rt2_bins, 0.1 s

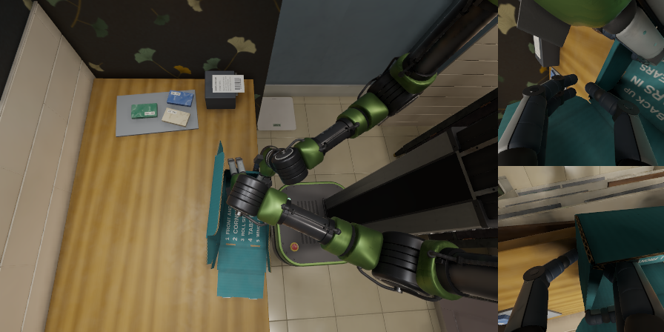R 417 -95 879, 32 13 -94, 4 99 15, 4, tips 0 -11 143, 12 10 144, -12 10 144. L 484 -105 958, 11 -78 -61, -9 61 -79, 11, tips 0 15 146, 12 -13 146, -12 -14 146. Base. Camera 505 143 1675, -8 -33 -94, -100 6 7

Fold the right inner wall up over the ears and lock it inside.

0 128 128 128 128 128 128 255 128 128 128 128 128 128 128 128 128 128 128 125 128 128 128 232 128 128 128 128 128 128 128 128 128 128 128 128
